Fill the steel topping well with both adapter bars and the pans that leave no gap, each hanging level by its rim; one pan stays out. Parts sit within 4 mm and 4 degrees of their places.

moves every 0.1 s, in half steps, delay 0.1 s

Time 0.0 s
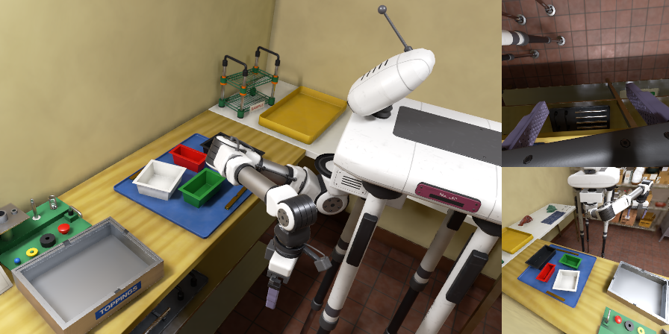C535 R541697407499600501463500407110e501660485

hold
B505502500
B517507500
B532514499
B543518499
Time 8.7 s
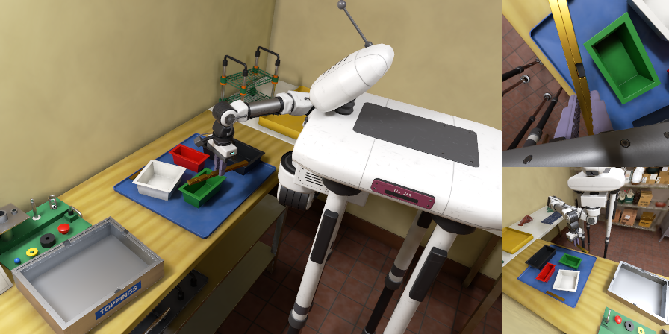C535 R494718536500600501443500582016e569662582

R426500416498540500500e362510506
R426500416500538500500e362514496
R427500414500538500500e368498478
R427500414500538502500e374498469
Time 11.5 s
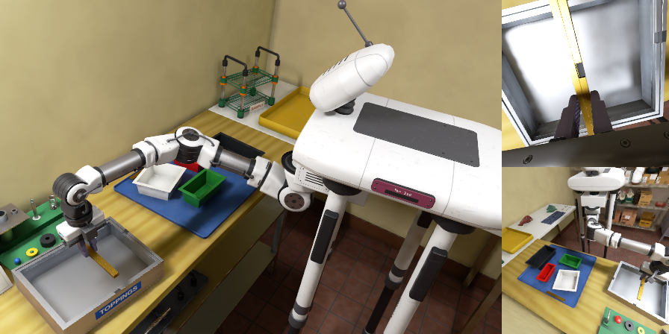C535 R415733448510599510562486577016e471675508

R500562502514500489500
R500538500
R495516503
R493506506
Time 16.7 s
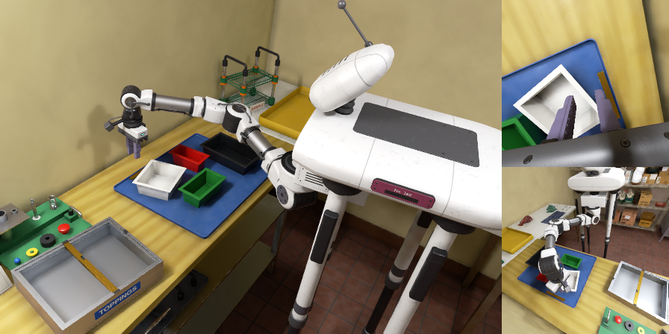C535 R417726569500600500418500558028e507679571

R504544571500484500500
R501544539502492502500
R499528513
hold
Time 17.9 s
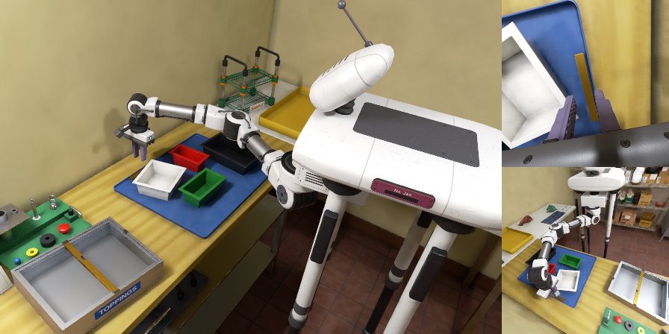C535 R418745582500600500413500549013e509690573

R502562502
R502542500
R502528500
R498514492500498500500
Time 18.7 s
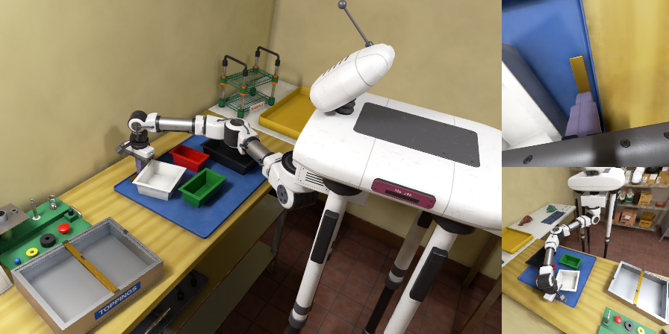C535 R418757578500600500411500546000e508695573

R491508459498490500500
R490508465498492500500
R491508471500494500500
R496502482
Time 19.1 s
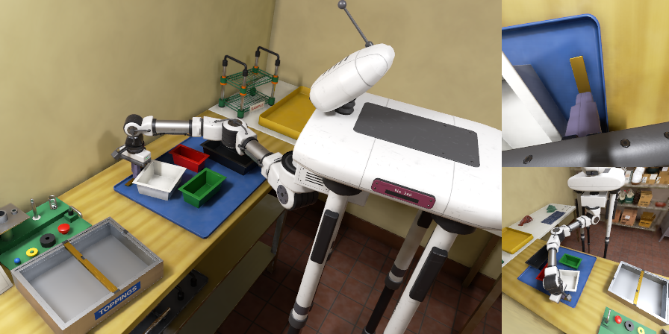C535 R416757571500600500409500541000e506694572

R498494492498498498525
R498490498
R494488501
hold
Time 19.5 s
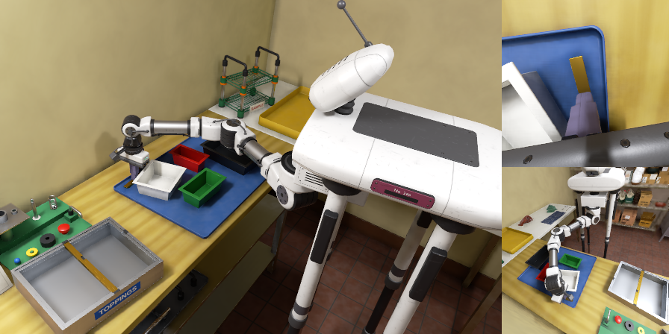C535 R415756569500600499408501540007e505694571

hold
hold
hold
hold
R502510500
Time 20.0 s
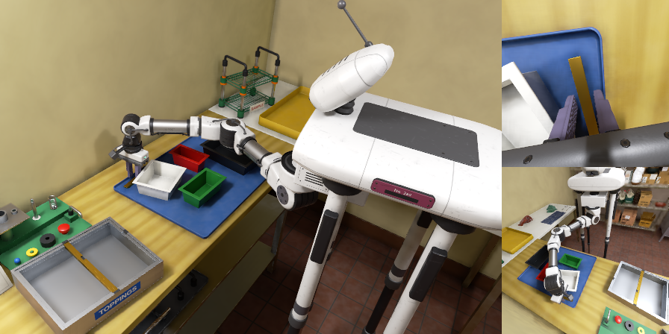C535 R415755569500600499408501540025e505694571

R502520500502502502500
R502524502
R500518502500500500500
R500510500
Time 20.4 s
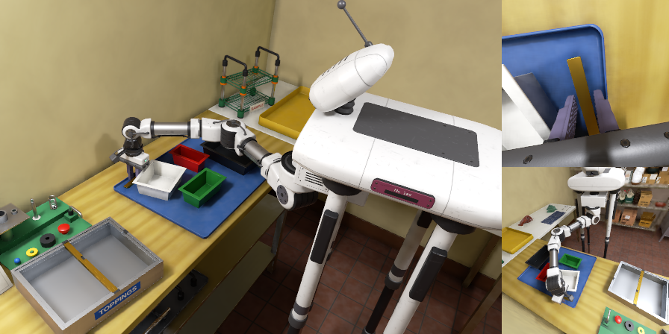C535 R415759570500600500409500541025e506695572

R500504498
hold
hold
R500500500500500500475
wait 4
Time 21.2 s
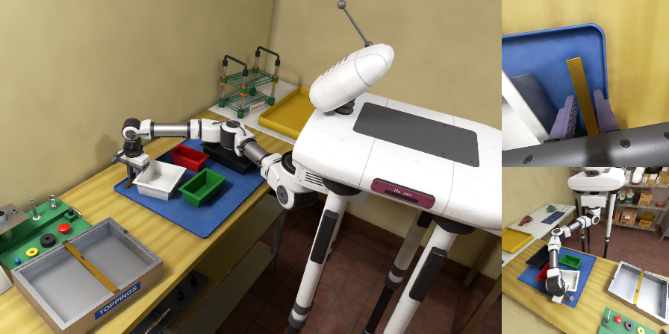C535 R415760569500600500408500540021e506696572

hold
hold
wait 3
R500478500
R500452500
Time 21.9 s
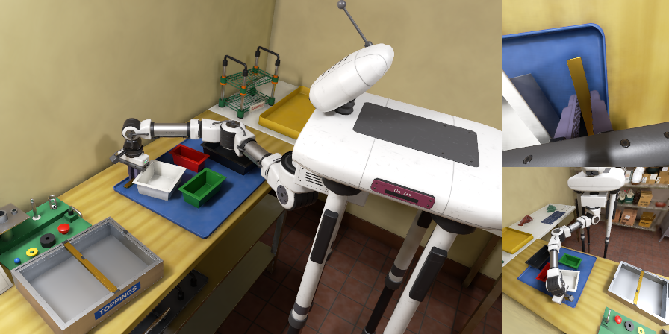C535 R415760569500600500408500540016e506695572

R500420500e502466500
R501400496e497458497
R500390484
R499390467500502500500
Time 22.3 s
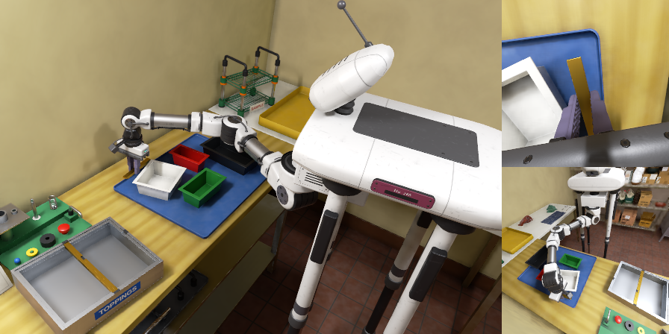C535 R415743569500600500409500540016e506687571

R499410439500504500500
R499434412500508500500
R499464394500508498500
R499482385500508498500
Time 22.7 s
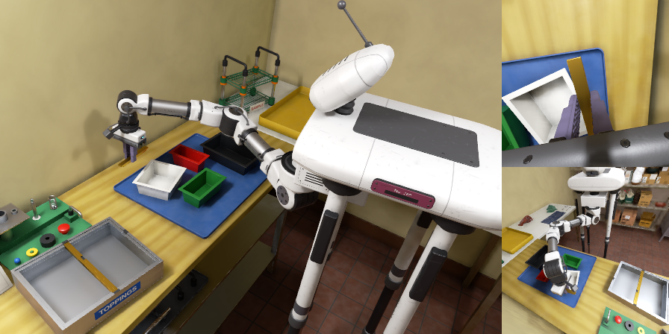C535 R415726555500600500410499544016e503679568

R498496382500510500500
R498500382498510500500
R498500384498510500500
R498500382500508500500
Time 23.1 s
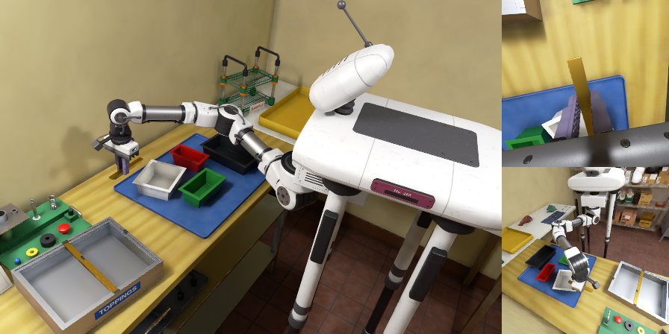C535 R415725531500600500413500550016e498677563

R500500381500508500500
R500500381500510500500
R498498382498510500500
R498498382500508498500
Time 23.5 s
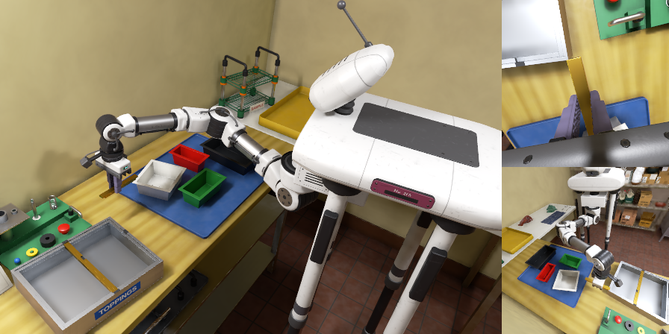C535 R415725506500600500417499556016e490676553

R498500384500508498500
R498502384500508500500
R498506384498508500500
R500510389500506500500
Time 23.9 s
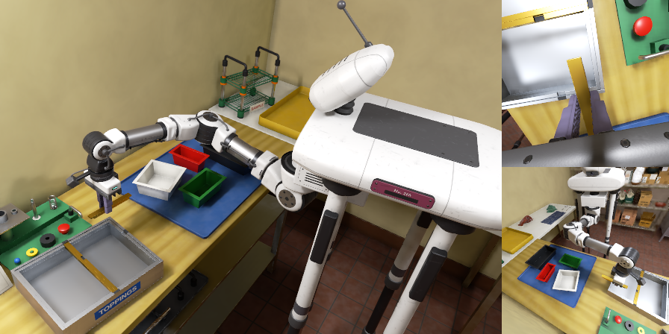C535 R414725482500600500420500561016e481675540

R499516414500504500500
R500520445
R501514475
R500506492
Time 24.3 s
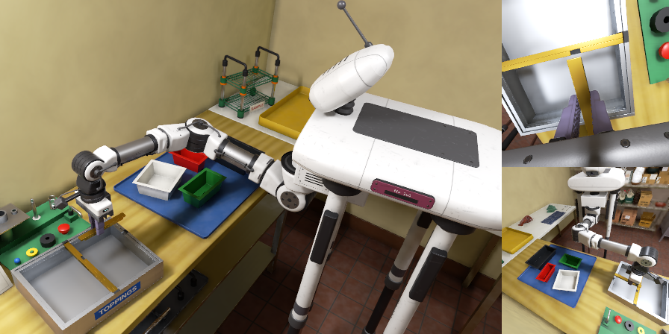C535 R414728466500600500422500563016e477676531

hold
hold
R500522498492500494500
R501544494482500486500
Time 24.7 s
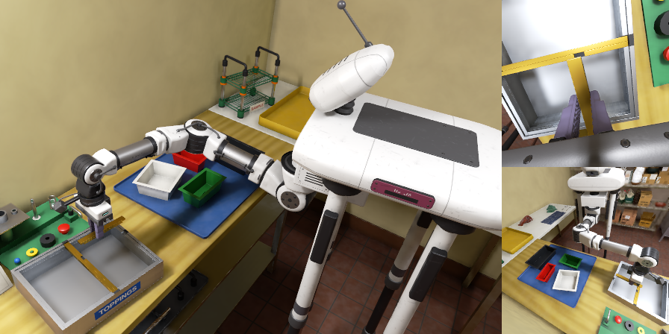C535 R414729465500600500422500563016e476678531

R501558494477500481500
R501554496480500482500
R502544500487500489500
R500530502
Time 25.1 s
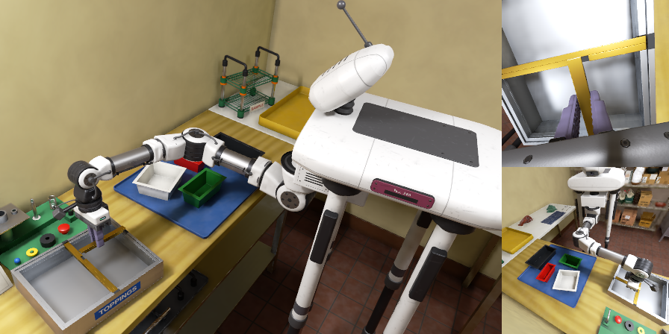C535 R415740464513598486423519561016e475688533

R503518503
R505508505
R503508505503500497500
R501510504505500495500
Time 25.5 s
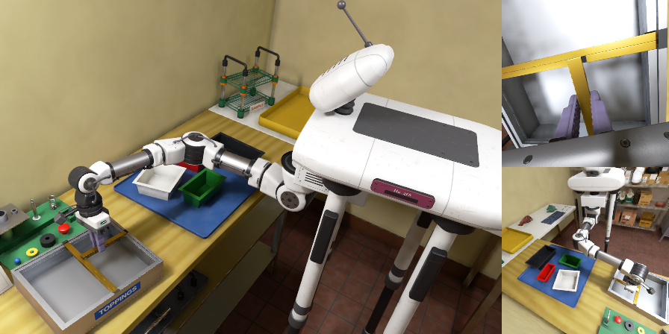C535 R415743465513598485423520561016e475689533

R495508505
R493504506504500501500
R493502504508500510500
R494504501517500521500
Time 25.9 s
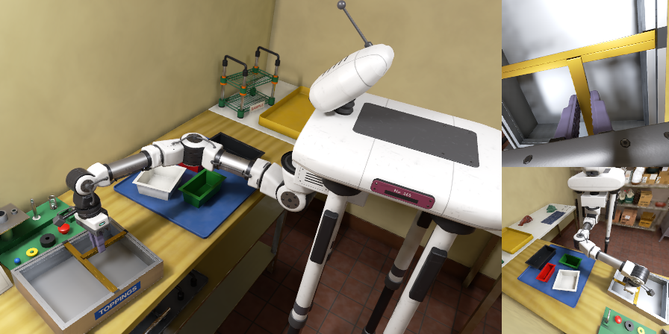C535 R415745466515598488424519562016e475689532

R497504503519500522500
R498504502517500519500
R500504500509500512500e500496502
hold
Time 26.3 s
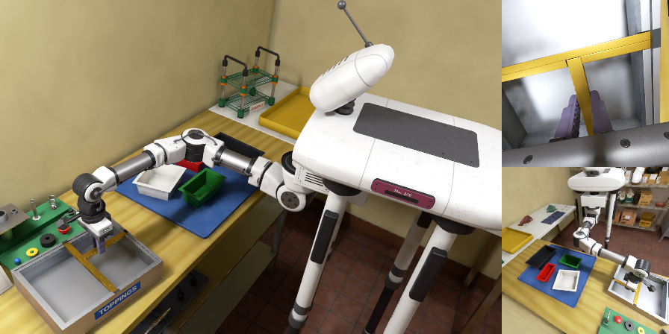C535 R414746466500600500422500563016e476685533

hold
hold
R500502500500500500512
R500500500
hold
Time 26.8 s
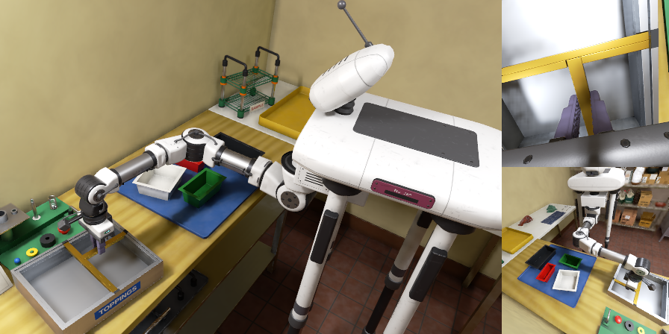C535 R414746466499600500422499563016e476685533

hold
hold
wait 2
R502474500
R503446503500500500540
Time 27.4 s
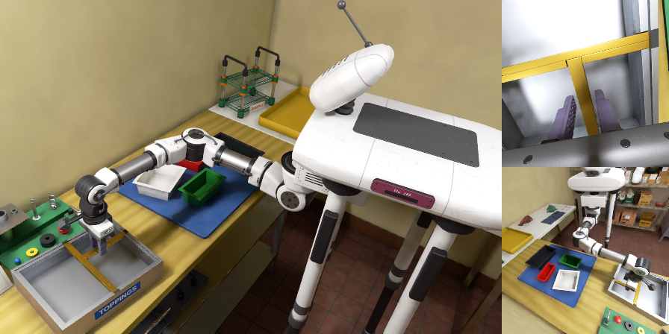C535 R414746466499600500422499563028e476685533

R508420517500498500540
R513412538500498500540
R523426565500498500540
R532450587500498500540
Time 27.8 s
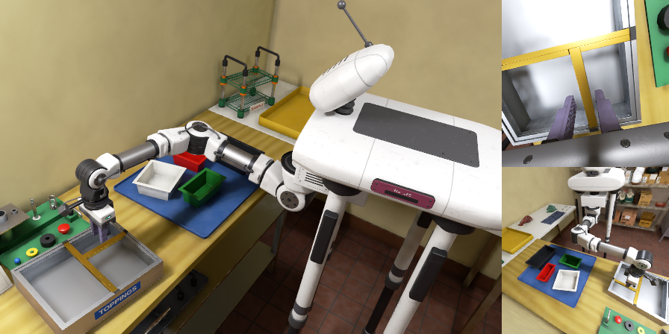C535 R416729471499600500422499562040e480676538

R537474602500496498536
R536490607500494498500
R536498607500494500500
R538502606502494500500
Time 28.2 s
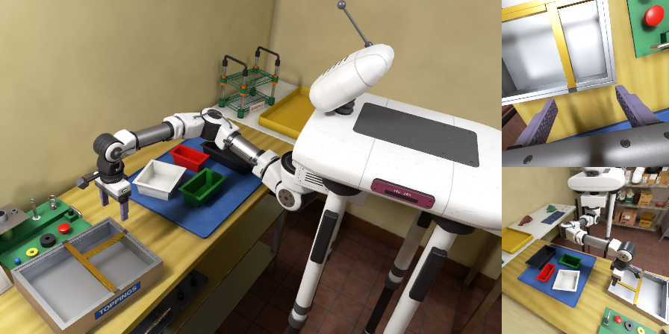C535 R423724492499600500420499560084e492675555

R539500608502494500500
R538500606500494498500
R538500606500496498500
R538502606500496500500
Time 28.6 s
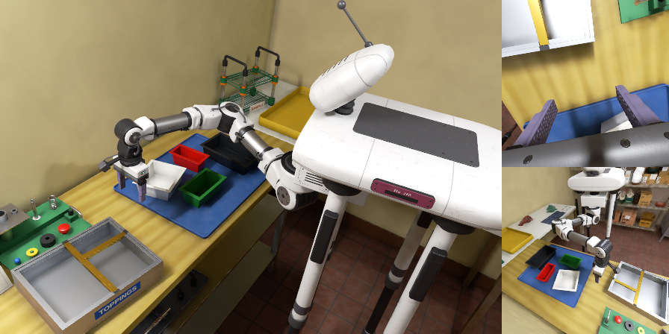C535 R431724514499600500417500556084e506676569

R537500609500494500500
R539500608500494500500
R539500608502494500500
R538500606502496500500
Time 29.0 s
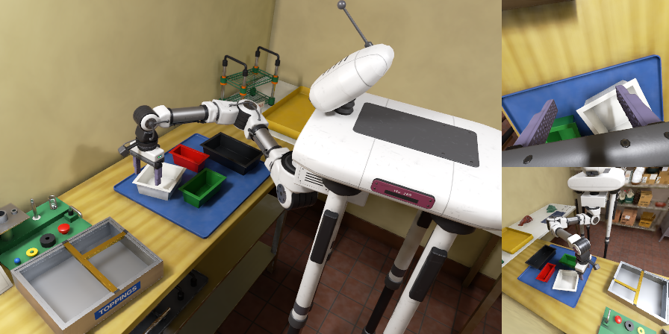C535 R439725536499600500415499553084e521677579

R538500606500496500500e564516529
R538500606500494500500
R539500608500494500500
R539500608502494500500
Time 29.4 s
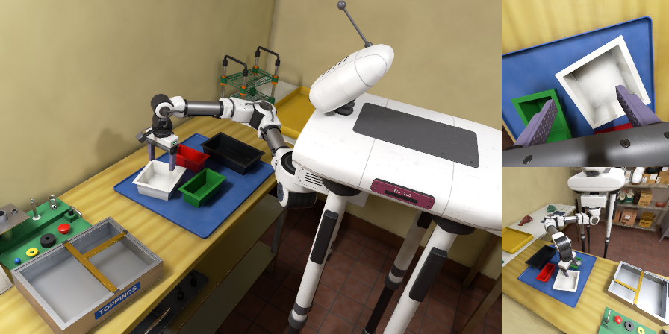C535 R447724558499600500413499550084e535680584

R538502606
R538502606500496498500
R538502606500494500500
R538504606500494500500
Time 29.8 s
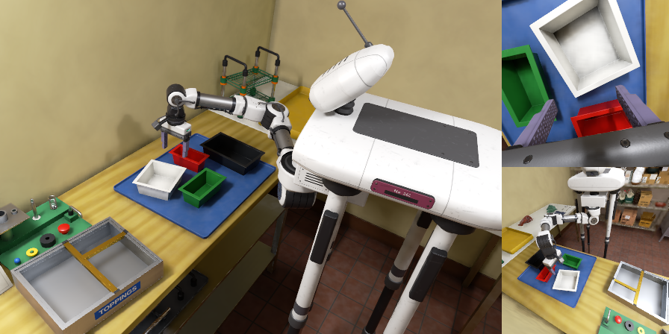C535 R455725581500600499412500547084e545681587

R538512604
R534520597502498500500
R524530570
R513532540
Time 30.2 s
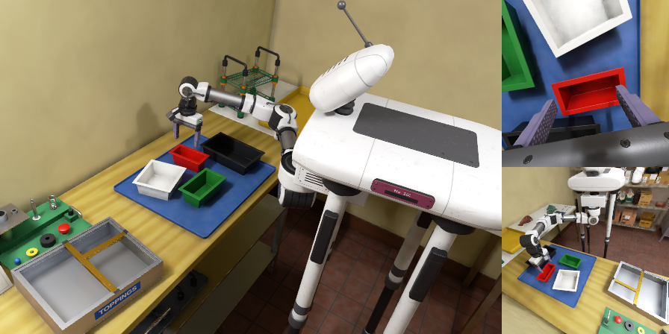C535 R462728601500600500410500544084e551684588

R505522515
R501508504
R500500500500500500500
hold
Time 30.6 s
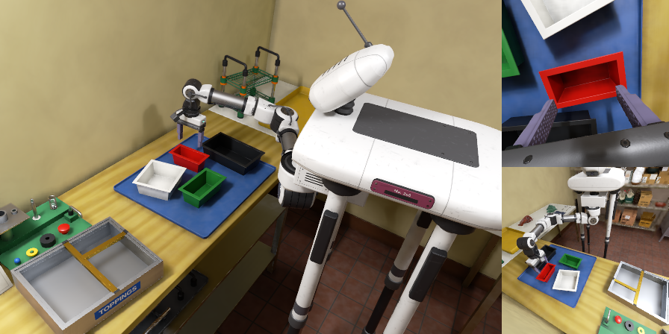C535 R463731605500600500410500544084e552685588

R500504500
R500526498
R500552498
R500582498
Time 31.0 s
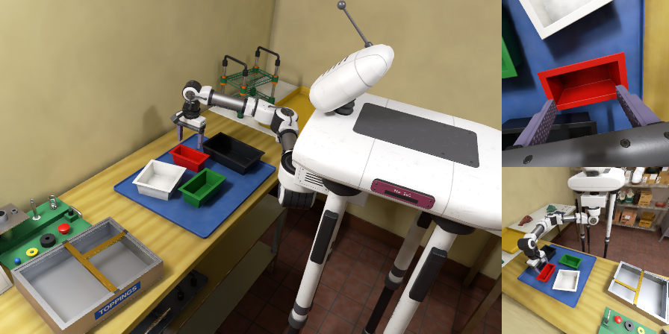C535 R463737604500600500410500544084e552688588

R498594500
R500584500
R500560500
R500534500
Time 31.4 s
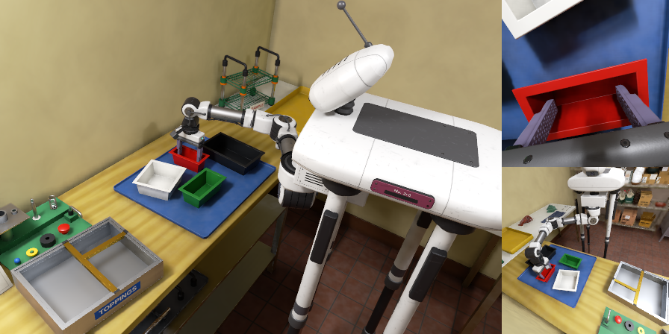C535 R463753604500600500410500544084e553696589

R500518500500500500517
hold
R500504500
hold
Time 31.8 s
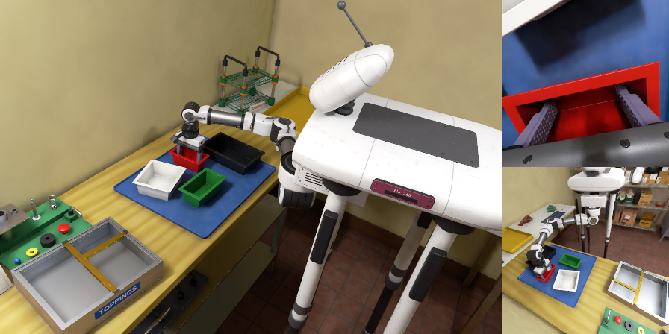C535 R463756604500600500410500544086e553697588

hold
hold
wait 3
R500478500
R500452500
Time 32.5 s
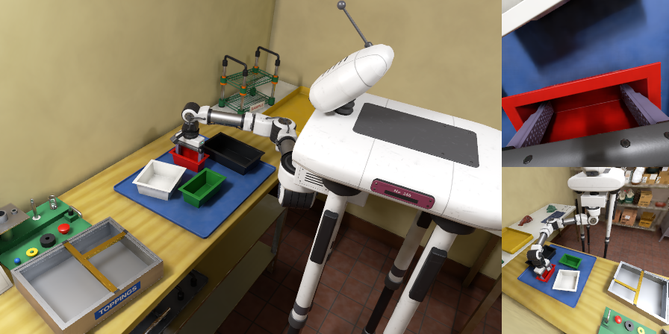C535 R463756604500600500410500544096e553696588

R500422500
R499404496
R492394481500502500500e489454496
R483402461500508500500
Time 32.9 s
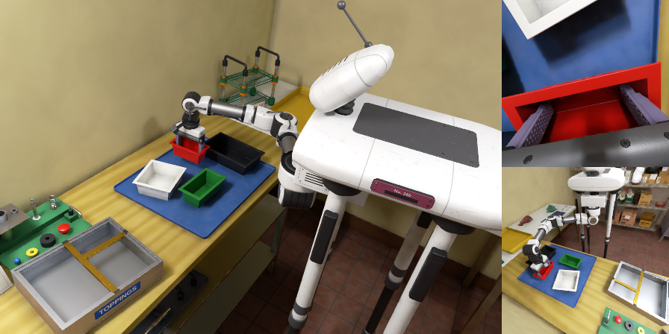C535 R463739604500600500410500544096e552687588

R473426434500518500500
R464452414500528500500
R461476408500534498500
R461490408498538498500
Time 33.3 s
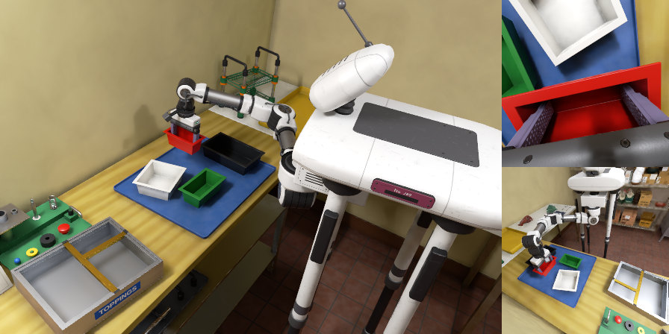C535 R457725589500600500418499557096e546681587

R461498410498540500500
R462500412500540500500
R462500412500540500500
R461500410498540500500
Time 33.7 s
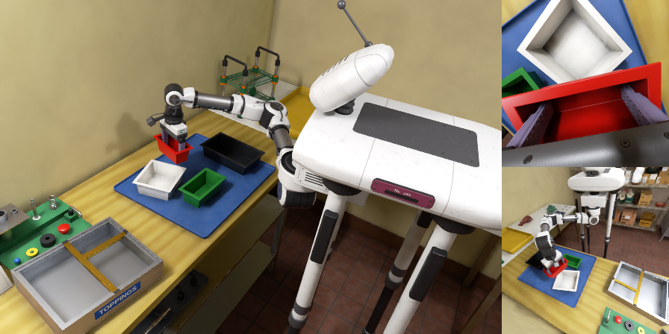C535 R449725571500600500437500578096e537679584

R462500412498540500500
R462500412500538500500
R462500412500538500500
R463498410500540500500
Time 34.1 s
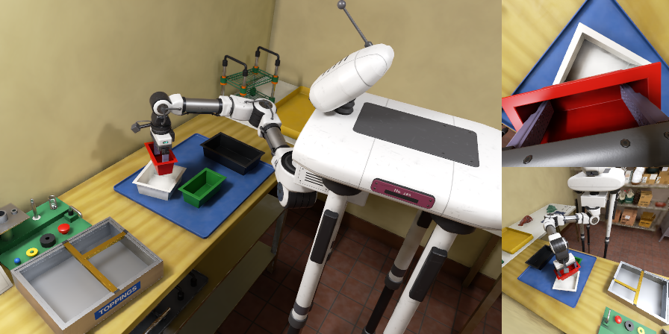C535 R441725553500600500461500592096e526676580

R464498412498540500500
R464500412498540500500
R462500412500540500500e439496465
R461498410500538500500
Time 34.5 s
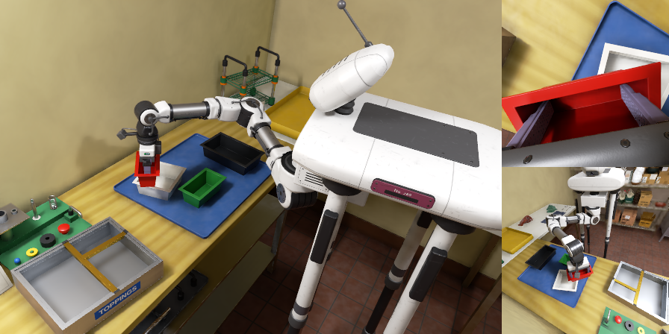C535 R434725534500600500489500599096e513674574

R461498410500538500500
R464500412500540500500
R464500412498540500500
R462500412498540500500
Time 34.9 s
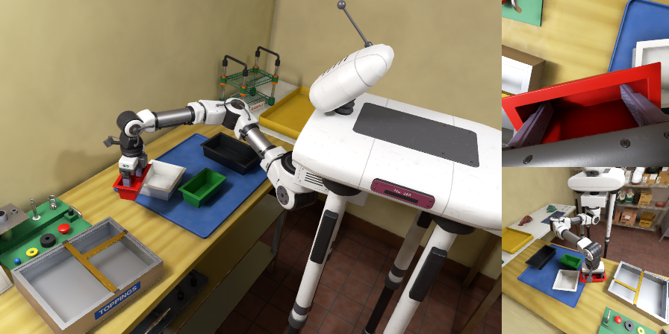C535 R426725516500600501517499598096e501672564

R462498412500540500500
R463500410500538500500
R463502408500538500500
R461506408500538500500
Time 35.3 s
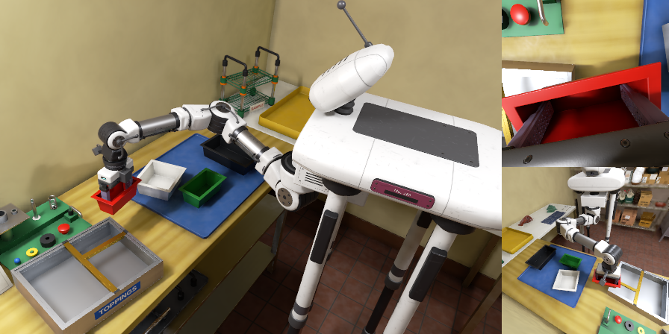C535 R418725497500600500544500590096e489670550

R461514406500532500500
R461524410498524500500
R473532432498514500500
R483536463500508500500
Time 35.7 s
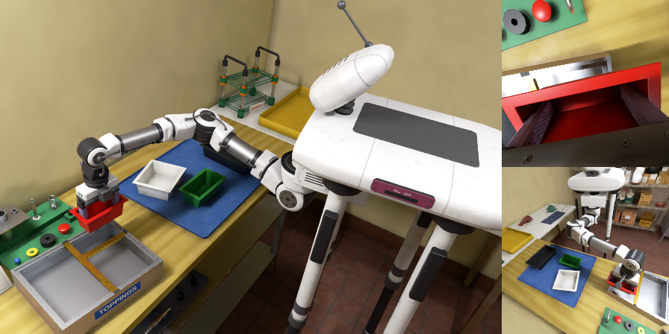C535 R410728479500600500562500578096e479673536

R493524485
hold
hold
hold
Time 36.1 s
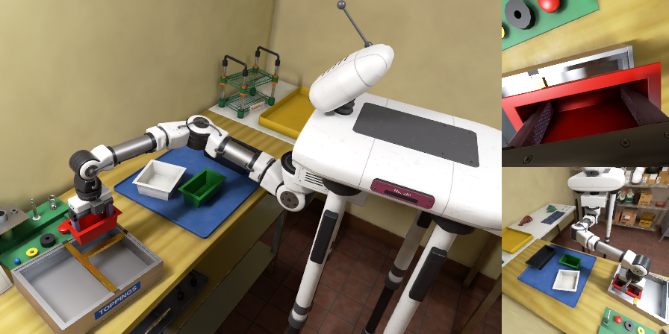C535 R409733475500600500564500577096e478674534

hold
R501528496498498500500
R502556491498498498500
R503574493495500497500
R501570496493500495500
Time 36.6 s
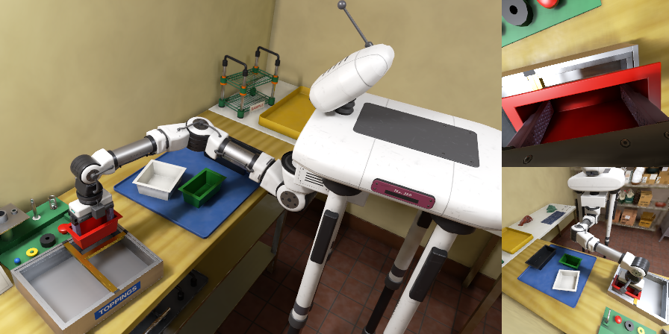C535 R409740474501600499563500578096e477679534

R500556500493500497500
R500540498
R500524498
R500514500
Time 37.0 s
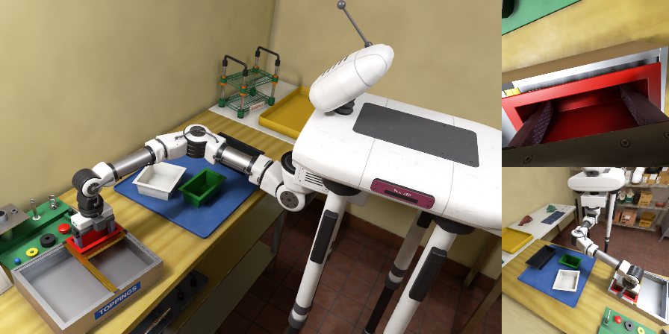C535 R410751474502600496563502578096e477684535

R499504506
R500502510
R498502511504500501500
R498506509507500503500
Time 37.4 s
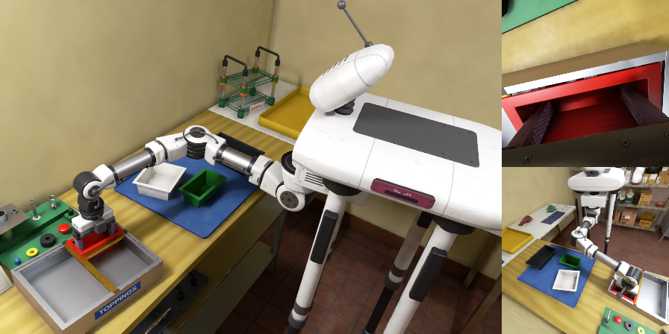C535 R409752475502600496563502578096e477684536

R497506507509500504500
R497506505509500504500
R498504502
R500504498
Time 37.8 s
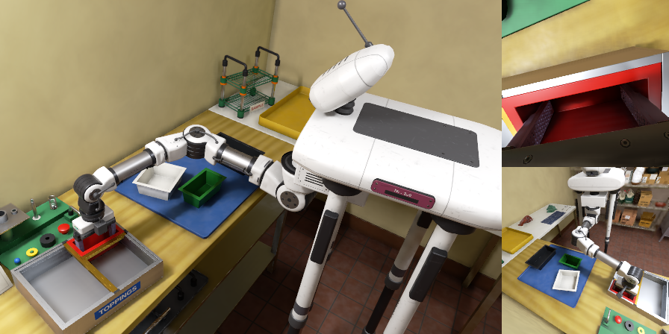C535 R409753476500600502563499578096e477683535

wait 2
R500502500500500500490
R500500500500500500490
R500500500500500500490
hold
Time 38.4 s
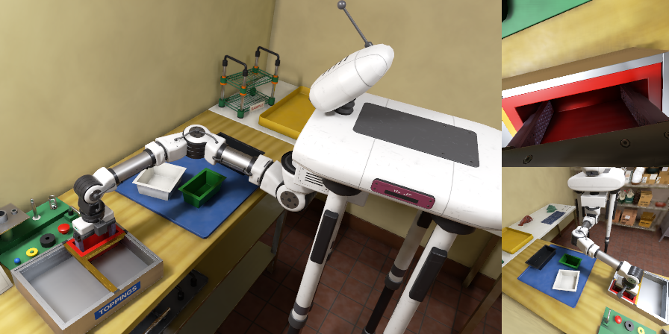C535 R409753476500600502563499578092e477683535

hold
hold
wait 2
R500476500500500500497
R500450500500500500497
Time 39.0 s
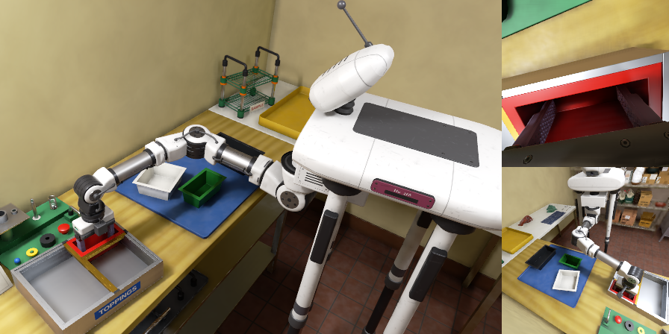C535 R409752476500600502563499578086e477683535

R500420502
R504404507500502500500
R510402528500508500500
R520414551500516500500
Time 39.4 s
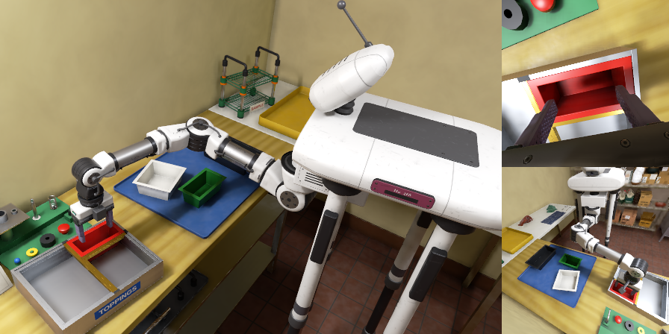C535 R410734478499600502565499576083e479674536

R527440574500526500500
R531464585500534498500e545480564
R535484593500538498500
R536494596500538498500
